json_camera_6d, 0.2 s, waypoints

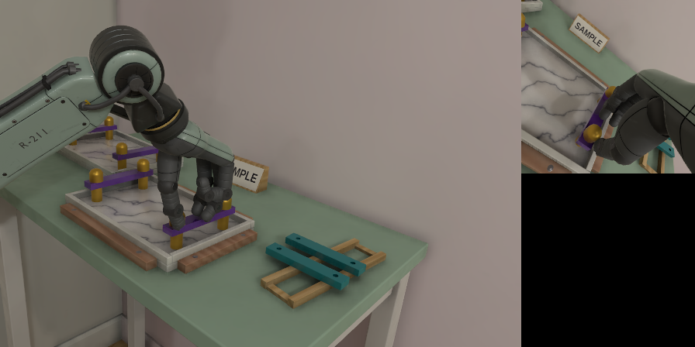R -107 60 674, -8 93 35, 62 -23 75, 30, tips 18 31 149, 31 81 150, 8 80 150, -13 48 80. Camera 1228, 9 -94 -33
{"arm": {"position": [-0.107, 0.060, 0.674], "rotation": [-0.782, -0.277, 0.559, 0.619, -0.227, 0.752], "gripper": 0.030, "thumb": [0.018, 0.031, 0.149], "index": [0.031, 0.081, 0.150], "middle": [0.008, 0.080, 0.150], "ring": [-0.013, 0.048, 0.080]}}

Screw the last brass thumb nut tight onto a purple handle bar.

{"arm": {"position": [-0.140, 0.051, 0.689], "rotation": [-0.782, -0.273, 0.561, 0.619, -0.230, 0.751], "gripper": 0.029, "thumb": [0.020, 0.032, 0.149], "index": [0.031, 0.080, 0.150], "middle": [0.008, 0.080, 0.150], "ring": [-0.013, 0.049, 0.079]}}
